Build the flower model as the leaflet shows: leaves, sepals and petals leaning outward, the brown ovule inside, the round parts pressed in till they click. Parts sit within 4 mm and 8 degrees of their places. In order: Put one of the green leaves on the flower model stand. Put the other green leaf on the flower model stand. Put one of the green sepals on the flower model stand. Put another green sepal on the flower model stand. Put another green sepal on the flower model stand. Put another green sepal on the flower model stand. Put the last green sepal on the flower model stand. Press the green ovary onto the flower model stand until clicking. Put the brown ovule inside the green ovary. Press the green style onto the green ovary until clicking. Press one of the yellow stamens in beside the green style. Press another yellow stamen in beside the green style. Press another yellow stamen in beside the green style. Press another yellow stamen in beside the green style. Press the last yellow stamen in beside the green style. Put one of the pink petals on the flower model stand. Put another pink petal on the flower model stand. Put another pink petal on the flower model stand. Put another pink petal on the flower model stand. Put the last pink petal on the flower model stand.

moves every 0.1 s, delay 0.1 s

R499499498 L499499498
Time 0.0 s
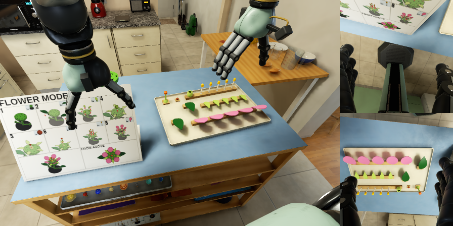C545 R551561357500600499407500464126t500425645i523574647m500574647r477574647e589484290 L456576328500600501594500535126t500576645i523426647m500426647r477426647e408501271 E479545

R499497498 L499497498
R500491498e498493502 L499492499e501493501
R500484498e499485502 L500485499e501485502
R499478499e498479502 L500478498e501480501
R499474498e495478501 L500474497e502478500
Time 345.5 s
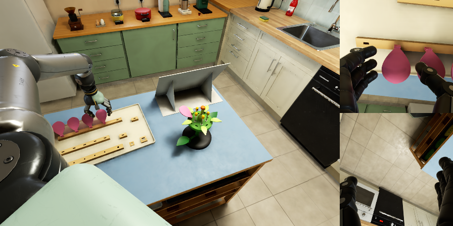C548 R634560263499600500416500555126t500425645i523574647m500574647r477574647e602483193 L406669403500600500409500459062t500540645i523461646m500460647r477461646e404559337 E534548

hold
hold
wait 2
L502499498
hold
hold
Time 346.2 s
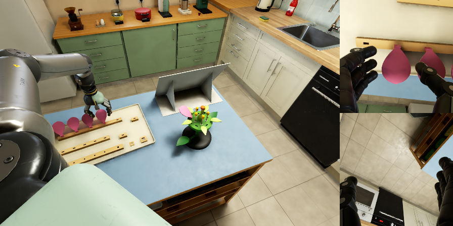C548 R634560263499600500416500555126t500425645i523574647m500574647r477574647e602483193 L407669403500600500409500459062t500540645i523461646m500460647r477461646e405559338 E534548

hold
L500512501499500504500
L500524503497499508500
L501523504
L500515504
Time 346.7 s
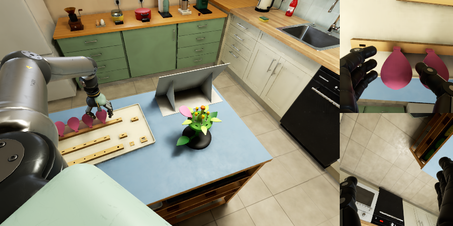C548 R634560263499600500416500555126t500425645i523574647m500574647r477574647e602483193 L407675404495600497409494459062t500540645i523461646m500460647r477461646e411563342 E534548

L501505502500500501500
L503498501
L500493502
L496492503
L496492505
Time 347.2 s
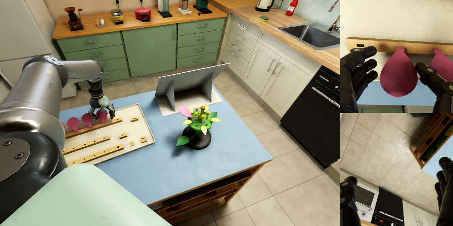C548 R634560263499600500416500555126t500425645i523574647m500574647r477574647e602483193 L407678406493600496409492459062t500541645i523461646m500460647r477461646e417567344 E534548

L497493505t500498500i500502500m500502500r500502500
L497495502i500501500m500501500r500501500
Lt500494500i500503500m500503500r500503500
L498498497t500499500i500501500m500501500r500501500
Lm500501500
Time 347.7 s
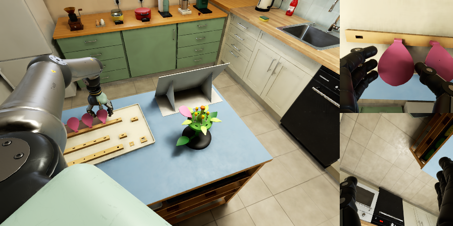C548 R634560263499600500416500555126t500425645i523574647m500574647r477574647e602483193 L405676408492600496409492459059t500539645i523462646m500462647r477462646e418567344 E534548

Lm500501500
Lt500498500i500502500r500502500
Li500501500r500501500
Lt500494500i500503500m500503500r500503500
hold
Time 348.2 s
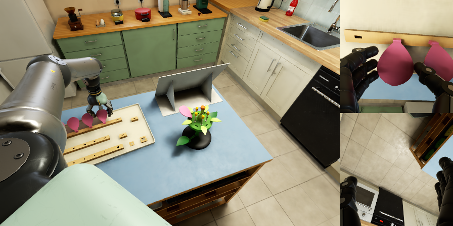C548 R634560263499600500416500555126t500425645i523574647m500574647r477574647e602483193 L404675408493600496409492459058t500538645i523464646m500462647r477464647e418567344 E534548

L501498498t500494500i500503500m500505500r500503500
L501494498t500495499i500503500m500506499r500503500
L501490499m500506499
L502485499t500497500i500501500m500505500r500501500
L502483499t500498500
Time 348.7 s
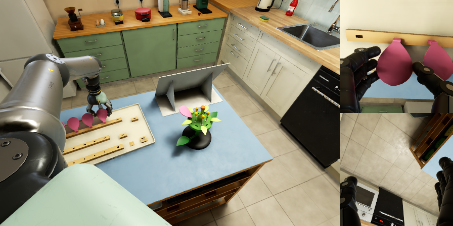C548 R634560263499600500416500555126t500425645i523574647m500574647r477574647e602483193 L405674408493600496409492459056t500535645i523467647m500462647r477468647e418566344 E534548

L501488499t500499500i500499500m500504500r500499500
L500494498
hold
Li500499500r500499500
L502498498t500499500
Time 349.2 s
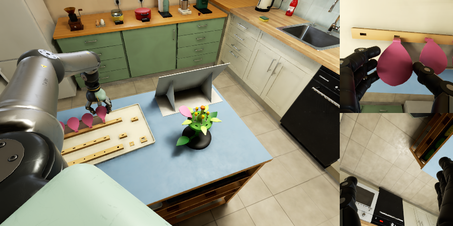C548 R634560263499600500416500555126t500425645i523574647m500574647r477574647e602483193 L405669408493600496409492459056t500536645i523467647m500462647r477467647e416563344 E534548

L510489497
L521479497500501499500
L535472496500503499500m500503499
L547469495500504499500
L556466495500504499500
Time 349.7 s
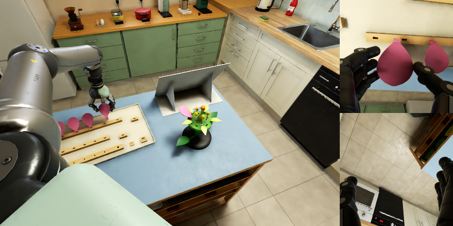C548 R634560263499600500416500555126t500425645i523574647m500574647r477574647e602483193 L414662407493600497408492460057t500536645i523466647m500462647r477467647e413558343 E534548

L557467494500504499500m500503500
L560467495500504498500t500498499m500504500
L559469495500504498500
L560469495500504499500e525482510
L559470494499505499500t500497500i500501500r500501500e531480511
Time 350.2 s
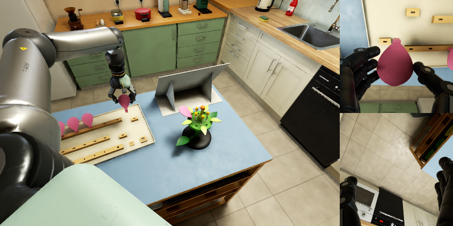C548 R634560263499600500416500555126t500425645i523574647m500574647r477574647e602483193 L445644406496600498405495468056t500536645i523466646m500462647r477467647e417550345 E534548

L560470495499505498500t500495500m500505500e537478511
L561471495500504498500e540479510
L561472495500504499500e542479507
L562474494500505498500t500498500m500504500e545482506
L562476495500505498500e548483503
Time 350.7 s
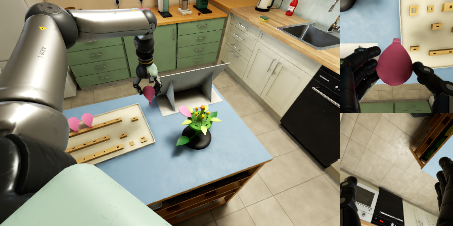C548 R634560263499600500416500555126t500425645i523574647m500574647r477574647e601483193 L478628403498600498403497476056t500535645i523467647m500462647r477467647e435538349 E534548

L563478495500505498500i500499500m500504499r500499500e554485501
L563482495500504498500t500499499e557491499
L564488494500504498500
L564499494500505498500t500499500
L560511495500505498500t500498500m500504500
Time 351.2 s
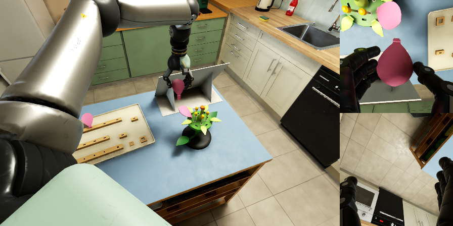C548 R633560263499600500416500555126t500425645i523574647m500574647r477574647e601483193 L513618401501600498401500485056t500536645i523466647m500462647r477467647e462531349 E534548

L546526496500504499500t500495500i500501500m500505500r500501500
L528536497500502499500t500494499i500502500r500502500
L512536498501501499500
L501528499t500497500i500501500m500504500r500501500
L497514499t500498500i500499500r500499500
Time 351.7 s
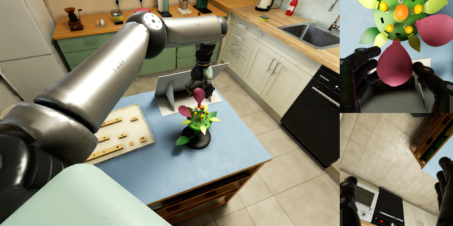C548 R633560263499600500416499555126t500425645i523574647m500574647r477574647e600483192 L534632399502600497400502491056t500535645i523467647m500462647r477468647e484543346 E534548

L497503499
L498499498t500499500m500504499
Li500499500
L499500498r500499500
L498503496500499501500m500503500
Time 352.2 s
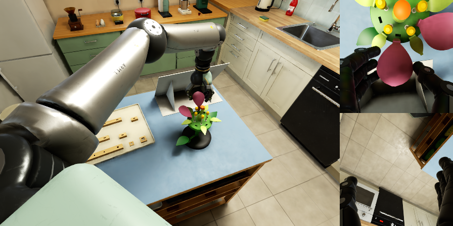C548 R633560263499600500416500555126t500425645i523574647m500574647r477574647e601483192 L535636399502600498400502491056t500536645i523467647m500462647r477467647e485546346 E534548

L498506494
L498505494499499501500
L497502497
L498501498
L498502498
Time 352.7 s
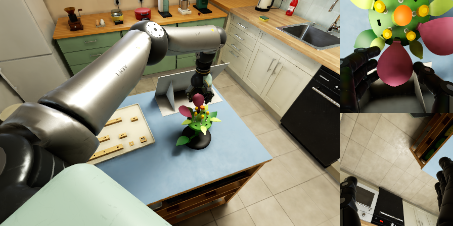C548 R633560263499600500416500555126t500425645i523574647m500574647r477574647e601483192 L535638398501600497401500489057t500536645i523466647m500462647r477467647e485547346 E534548

L498504498
L498505498
Lm500504500
hold
hold
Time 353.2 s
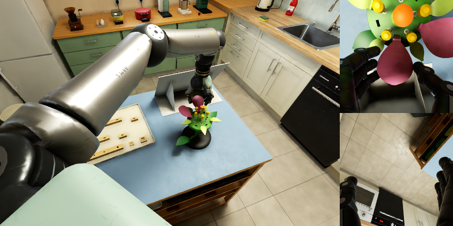C548 R633560263499600500416500555126t500425645i523574647m500574647r477574647e601483192 L535641398501600497401500489057t500536645i523466647m500462647r477467647e485548346 E534548

hold
hold
L497500498m500503500
L496500498
hold
hold
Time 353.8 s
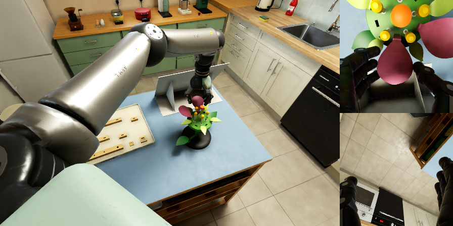C548 R633560263499600500416500555126t500425645i523574647m500574647r477574647e601483192 L534641398501600497401500489057t500536645i523466647m500462647r477467647e485548346 E534548

hold
L499496499
L498493499501500500500
L498492499506500501500
L498493499511500502500
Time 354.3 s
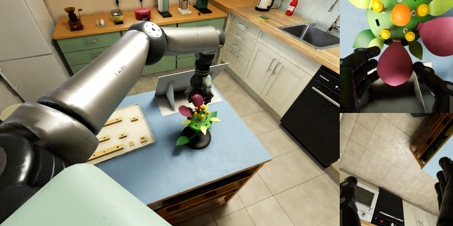C548 R633560263499600500416500555126t500425645i523574647m500574647r477574647e601483192 L534639398500600499401500489057t500536645i523466647m500462647r477467647e484547346 E534548

L498494498513500502500
L499493499512500501500e490489502
L500495499508500501500
hold
hold
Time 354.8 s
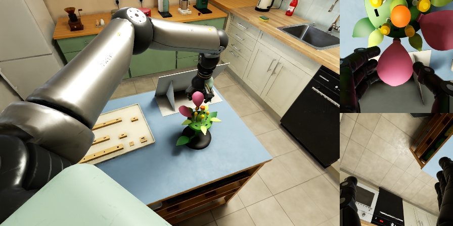C548 R633560263499600500416500555126t500425645i523574647m500574647r477574647e601483193 L534636399497598518401499489057t500536645i523466647m500462647r477467647e477541349 E534548

hold
hold
hold
L498499500495500499500
L498499500489500498500
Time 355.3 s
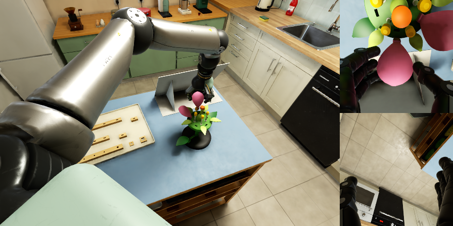C548 R633560263499600500416500555126t500425645i523574647m500574647r477574647e601483192 L534636398497599517401499489057t500536645i523466647m500462647r477467647e477541348 E534548

L498499501487500497500
L499498501488500497500
hold
hold
L498498498500500500500
